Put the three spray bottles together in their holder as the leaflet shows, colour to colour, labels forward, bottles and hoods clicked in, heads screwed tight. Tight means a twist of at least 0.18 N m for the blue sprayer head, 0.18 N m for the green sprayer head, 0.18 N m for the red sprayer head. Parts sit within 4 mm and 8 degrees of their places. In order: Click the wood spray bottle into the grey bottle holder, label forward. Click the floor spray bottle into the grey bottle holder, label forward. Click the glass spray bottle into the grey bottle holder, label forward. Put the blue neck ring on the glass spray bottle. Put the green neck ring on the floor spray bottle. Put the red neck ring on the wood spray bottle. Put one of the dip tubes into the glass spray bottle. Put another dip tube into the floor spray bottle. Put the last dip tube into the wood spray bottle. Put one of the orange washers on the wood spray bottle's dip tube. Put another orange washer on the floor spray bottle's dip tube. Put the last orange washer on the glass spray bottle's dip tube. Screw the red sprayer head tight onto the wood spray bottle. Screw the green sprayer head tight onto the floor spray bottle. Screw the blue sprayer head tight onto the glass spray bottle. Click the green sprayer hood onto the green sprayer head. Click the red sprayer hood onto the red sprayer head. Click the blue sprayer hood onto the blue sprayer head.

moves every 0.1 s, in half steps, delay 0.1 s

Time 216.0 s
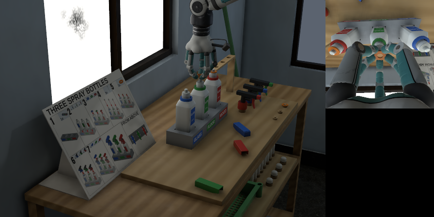C523 R533663702500600500401500489023t500481646i518494646m512516646r489516646l483494646e615561656

hold
hold
hold
R504498501
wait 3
R504508501501498498500
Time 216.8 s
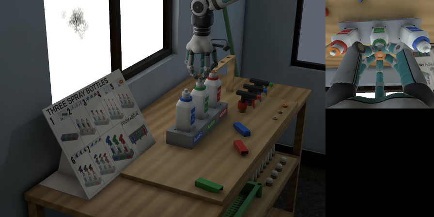C523 R533663703500600500401500489023t500481646i518494646m512516646r489516646l483494646e615561656

R506518502
R506522502
R504518501498500499500
R502508501
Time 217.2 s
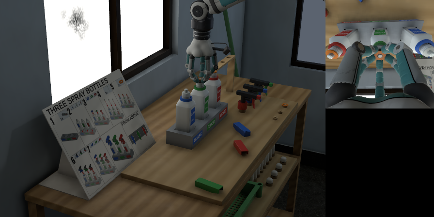C523 R533668703501600499401501488023t500481646i518494646m512516646r489516646l483494646e614563657

R502500501
hold
Rt500506498m497495498r502494498l503501499
Rt500504498i497502498m498496498r502495498
Rt500501499i499501499m499499499r501499499l501500499
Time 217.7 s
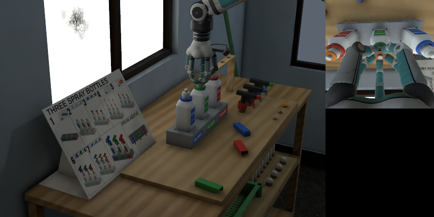C523 R533668703501600499401501488023t500481646i518494645m512516646r488515646l483494646e614563657

Rt500499500i501500500m501500500r501500500l500500499
Rm501500500r500501500l499500500
Rt500499500i501499500m501501500
Rt500499500r499501500l499500500
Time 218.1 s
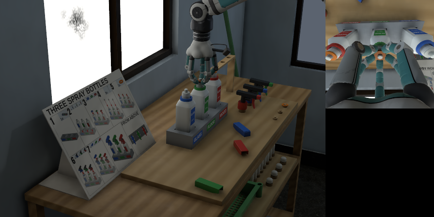C523 R533668703501600499401501488026t500479646i520494646m513517646r488517647l482494646e614563657

Rt500497500i502499500m501502500r498502500l498499500
hold
Rr499502500l496499500
Rt500499500i502500501r499502500
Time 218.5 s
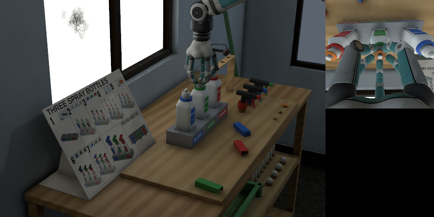C523 R533668703501600499401501488030t500477646i521493646m514518646r486518647l480493646e614563657

R502494501t500498500i503500501m501502501r499502500l496499501
R502476501t500495500i506499501m503505501r497504500l494498501
R508456502500502500500t500494500i506498500m504505500r497505500
R533454514502506501500m503504500l496499500
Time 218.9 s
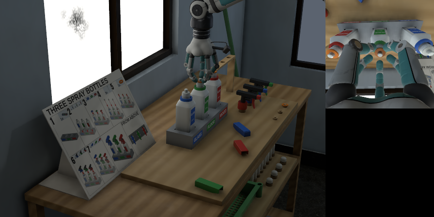C523 R533664703501600499401501489037t500473646i525492647m515521647r485521647l475492647e614562657

R563466528500510500500i502499500
R588492542499516502500
R604518551499522502500
R611532555500524500500
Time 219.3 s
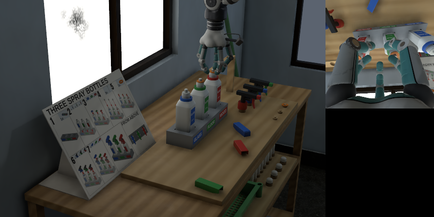C523 R551661711500600499400500501044t500470646i528491646m518524646r483524647l472491646e626555657

R611538555500526500500
R607542554502526501500
R605546553500526500500
R604546555500526500500
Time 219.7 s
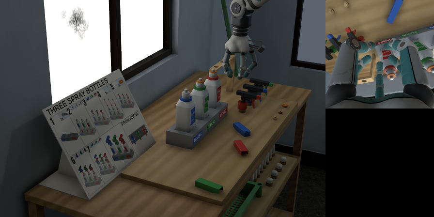C523 R572669722499600500402499518044t500470646i528491646m518524646r483524647l472491646e633552660

R606546556501526498500
R604546555501528498500
R602548555500528500500
R604548555502526501500
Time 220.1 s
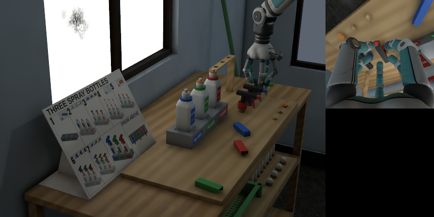C523 R595680735499600499408499539044t500470646i528491646m518524646r483524647l472491646e639553668

R602548555502526501500
R602550555500528500500
R598552555500528500500
R578560551501518498500
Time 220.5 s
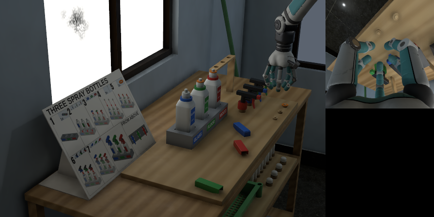C523 R618692747498600499418499557044t500470646i528491646m518524646r483524647l472491646e646558678

R553568546503508497500
R522564530503498497500
R498550514501494496500
R491526501501494498500
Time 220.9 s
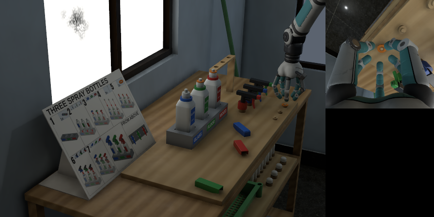C523 R627707756500600499420500560044t500470646i528491646m518524646r483524647l472491647e647569691

hold
R501496498502500501500
hold
R499500497
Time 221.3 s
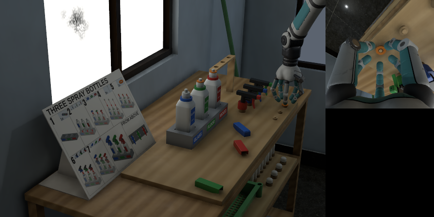C523 R626708756500600500420500559044t500470646i528491646m518524646r483524647l472491647e647569691

R499508497
R497518497
R499522497
R501520498
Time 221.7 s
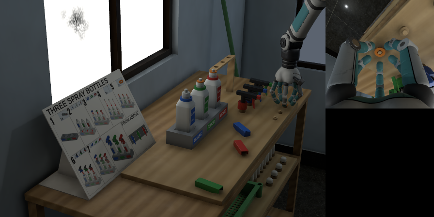C523 R626711756500600500420500559044t500470646i528491646m518524646r483524647l472491646e646571692

R501510498
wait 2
Rt500501500i499500500m499499500r501498500l501500500
Rt500505500i495502500m497496500r503496500l505501500
Rt500508500i492503500m495493500r505493500l508503500
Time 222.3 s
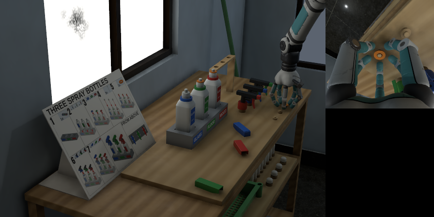C523 R626713756500600500420500559044t500470646i528491646m518524646r483524647l472491646e646573693

Rt500510500i490503500m494491500r506491500l510503500
Rt500511500i490503500m493491500r506491500l510503500
Rt500503499i495501498m497496498r503496498l505502498
Rt500504497i492503495m496494495r505493495l507502495
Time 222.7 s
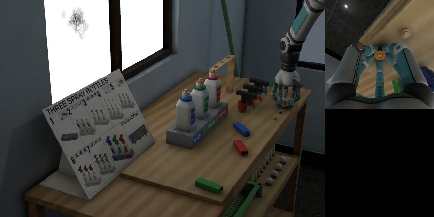C523 R626713756500600500420500559024t500480647i519494647m512516647r488516647l481494647e646573693

Ri493503495l507502495
Ri494503497m497495497r504494496l506502497
Rm497496498
hold
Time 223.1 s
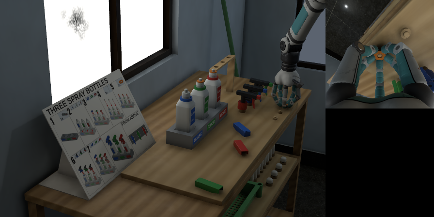C523 R626713756500600500420500559022t500481646i518494646m511515645r489516646l482494646e646573693

hold
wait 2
R501498496
R499498496
hold
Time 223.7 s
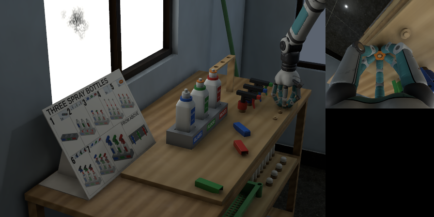C523 R626713756500600500420500559023t500481646i518494646m511515646r489516646l482494646e646572693

R501498498
hold
R501494498
R501478496
R499460489502498501500
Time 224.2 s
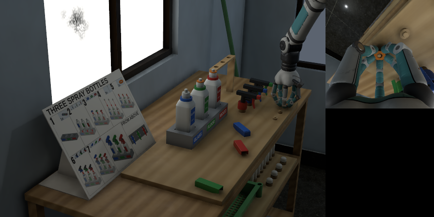C523 R626713755500600500420500559023t500481646i518494646m511515646r489516646l482494646e646572693

R488444471502492501500
R474438448499486502500
R450434430499480502500
R433434420500478500500
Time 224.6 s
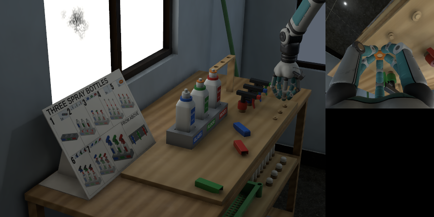C523 R621701748499600501415499553023t500481646i518494646m511515646r489516646l482494646e646564685

R419440418500476500500
R409446423500474500500
R403450428498472499500
R401452427498472499500
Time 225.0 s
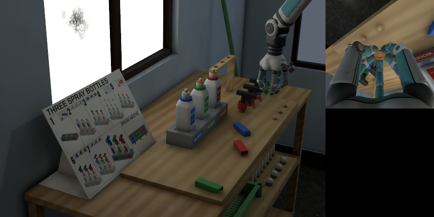C523 R602688730500600501407499536023t500481646i518494646m511515646r489516646l482494646e642554670

R400452429498472499500
R398454431497472501500
R398456431497472501500
R400454431499472502500
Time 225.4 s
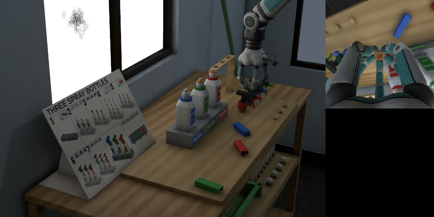C523 R576677713500600500401500512023t500481646i518494646m511515646r489516646l482494646e634550658

R400454431499474502500i494504496m498496498r504495497l505501497
R400456431498476499500
R400456431498476499500
R398456431499476502500
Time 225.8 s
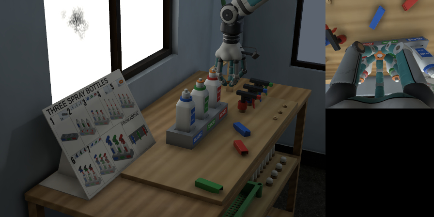C523 R556668699501600500400501495023t500481645i518494646m511515646r489516646l482494645e629551653

R400458431499478502500
R400464431497478501500
R399476435497480501500
R403492441500484500500
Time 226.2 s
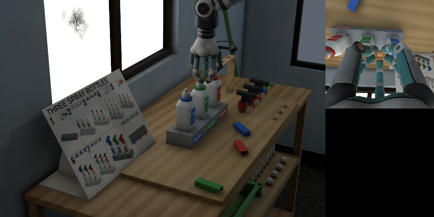C523 R533660684500600500403500477023t500481645i518494645m511515646r489516646l482494645e620555648

R430510455500490500500
R460522475499494502500
R484516491
Ri494502497r505495497l505501498
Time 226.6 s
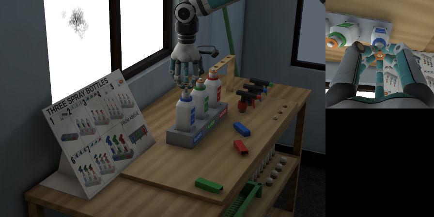C523 R519663675501600500405501470023t500481645i518494645m511515646r489516646l482494645e609562646

hold
hold
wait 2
R503498503
R505498504
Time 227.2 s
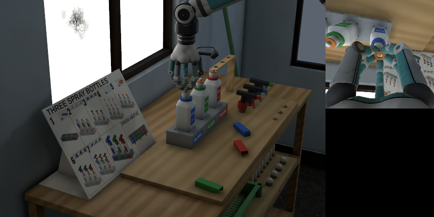C523 R519663675500600500404500470023t500481645i518494645m511515646r489516646l482494646e609563646

hold
hold
Rt500504498i494503497r504494496
hold
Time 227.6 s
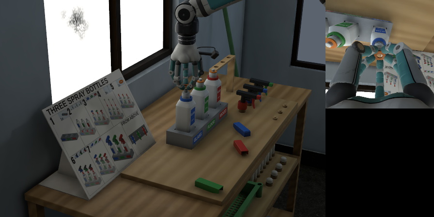C523 R519663676500600500404500470023t500481645i518494645m511515646r489516646l482494646e609563646

R504504501
R506514502
R507520504
R505520504
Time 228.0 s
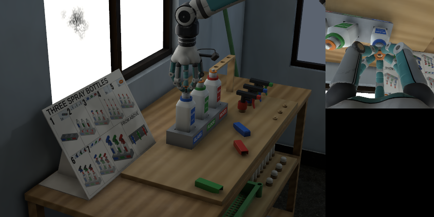C523 R519665676500600500404500470023t500481645i518494645m511515646r489516646l482494646e609563646

R504514501
hold
hold
hold
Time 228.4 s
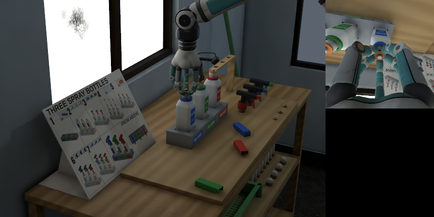C523 R520668676500600500404500470023t500481645i518494645m511515646r489516646l482494646e608564647

R502498501t500502499i497502499m499498499r502497499l502501499
Rt500499500i499500500m500499500r500499500l501500500
Ri501500500m500501500r500501500l499500500
Rm501501500r500501500
Rt500499500l499500500
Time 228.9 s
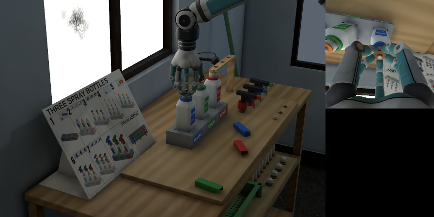C523 R519668676500600500404500470025t500479646i519493646m512516646r488517646l481494646e608564647

Ri501500500m501501500r499501500l499499500
Rt500498500i502499500m501501500r499502500l498499500
hold
Ri502499500m501502500r499501500l498499500
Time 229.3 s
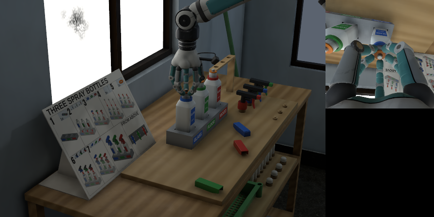C523 R519668676500600500404500470028t500478646i521493646m513517646r487518646l480493646e608564647

Rt500498500i502500500m501502500r499501500l498499500
R502484501t500496500i504499500m503504500r497503500l495499500
R502460501t500493501i506498501m504506501r496505501l493498501
R517450512500494500500t500496501i504499501m502504501r497503501l496499501
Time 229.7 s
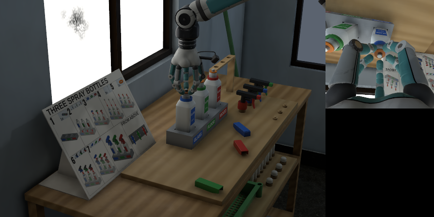C523 R519666676500600500404500470034t500475646i524492646m515520646r485520646l476492646e608563646

R545454531500486500500t500495500i505498500m503505500r497504500l495499500
R572472552499476502500t500493500i507498500m504506500r496506500l493498500
R594494569499468502500t500492500i508497500m505506500r495507500l492498500
R603510578500466500500i506498500r496505500
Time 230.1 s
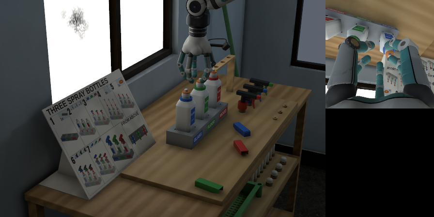C523 R534658686499600500411499454052t500466646i532490646m520527647r480527647l468490646e620555648

R603518580500468500500l497499500
R600526581502468501500m501501500
R595534584503470499500
R587540590503468499500
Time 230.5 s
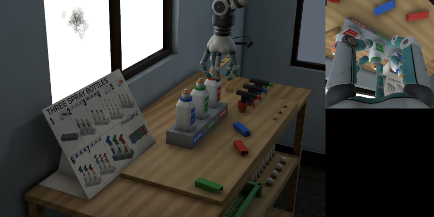C523 R555664704499600500425499434058t500463646i535489646m521529647r478530647l465489646e629551654

R578546593503464499500
R568550597501458498500
R558554602501450498500
R550560601501444498500
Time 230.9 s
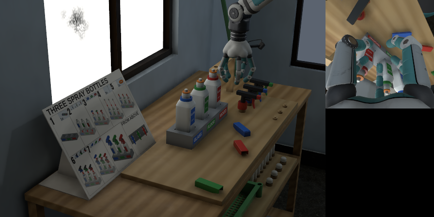C523 R569674723500600500445499416058t500463646i535488646m522530647r478530647l465489646e630554662

R545562598502442501500
R535558578502454501500
R523550547502472501500
R511536520502484501500
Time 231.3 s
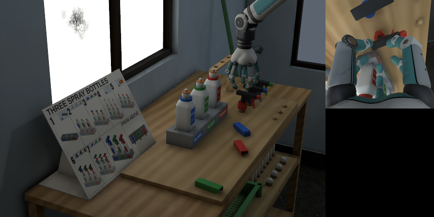C523 R578688742500600499480499402058t500463646i535488646m522529647r478530647l465489646e629564676

R503514505
R500500500
hold
hold
hold
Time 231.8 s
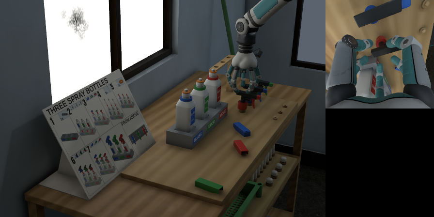C523 R579691744500600500484500401058t500463646i535488646m522529647r478530647l465489646e628567679

hold
R499498496
hold
hold
hold
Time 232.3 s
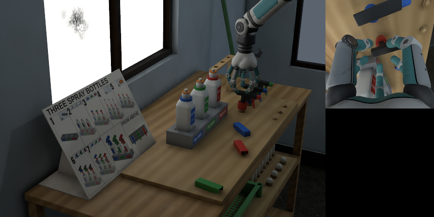C523 R579691744500600500484500401058t500463646i535488646m522529647r478530647l465489646e628567679

R500520500
R498542499501500498500
R501552498
R503552497
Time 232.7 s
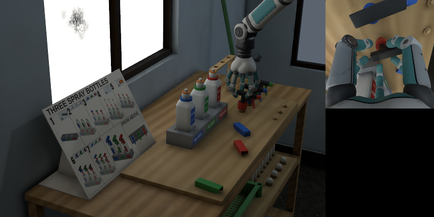C523 R578699744501600500484500401058t500463646i535488646m522529647r478530647l465489646e625571681

R508544494
R510532495
R508516496
hold
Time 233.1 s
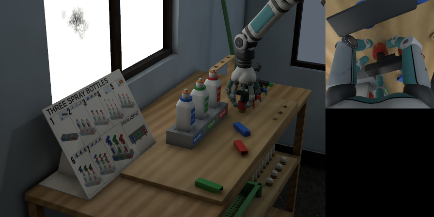C523 R579707743501600500484500401058t500463646i535488646m522529647r478530647l465489646e624574684

hold
Rt500501500i499501500m499499500r501498500l501500500
Rt500505500i495502500m497496500r503496500l505501500
Rt500508500i492503500m495493500r505493500l508502500
Rt500510500i490503500m493491500r506491500l510503500
Rt500511500i489503500m493490500r507491500l511504500
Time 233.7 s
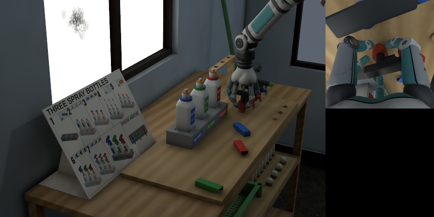C523 R579707743501600500484500401049t500468646i531490647m519526647r481526647l469490647e624574683

Rt500511500i489503500m493490500r507490500l511504500
Rt500510500i489503500m496495500r504495500l510504500
R503498499t500502499i497501499m498497498r501498499l503501499
Rt500511494i484505491m489485490r510487491l516505491
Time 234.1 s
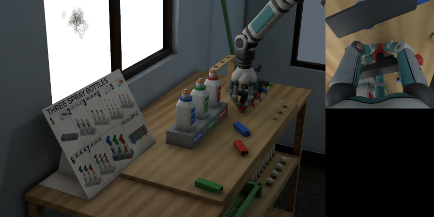C523 R579706743501600500484500401031t500477648i523493649m514520649r486519648l477493649e624574683

Rt500520487i472509480m482474480r518476481l529508480
Rt500527482i464511472m477468472r522470473l536511472
Rt500526483i465510473l535510473
Rt500525484i465509474l535509474
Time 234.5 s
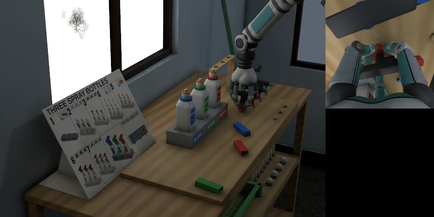C523 R580707743501600500484500401028t500478646i522495647m513518647r487517646l478494647e624574684

hold
Ri465508475r522472475
R501494498
R501478498
R501460498
